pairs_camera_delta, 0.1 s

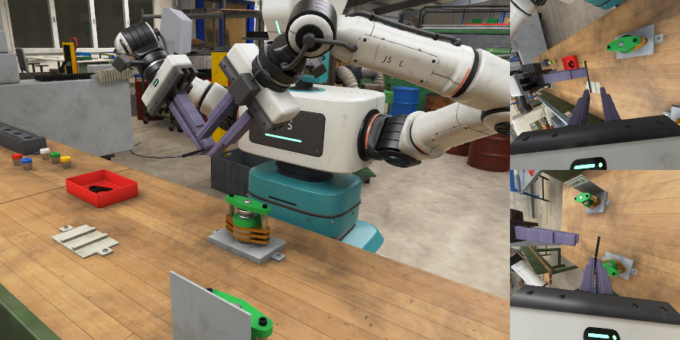R -93 -48 757, 54 82 -18, -57 52 64, 5. L -74 -48 677, -57 52 63, 54 82 -19, 26. Base. Camera 418, 2 -95 -32

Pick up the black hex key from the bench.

R: position x=+11 y=+8 z=-7 rotation rx=-0.3 ry=+0.1 rz=+0.0 grip=-5 | L: position x=-6 y=+5 z=+7 rotation rx=+0.3 ry=-0.1 rz=+0.3
